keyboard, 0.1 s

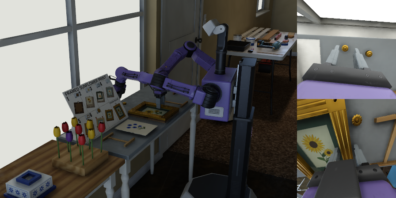R 83 852 2269, 1 100 0, 47 0 88, 48. L -217 827 2289, -26 95 18, 58 0 81, 45. Base. Camera 881, 0 34 94, 100 0 0

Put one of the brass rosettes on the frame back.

L> a1 f2
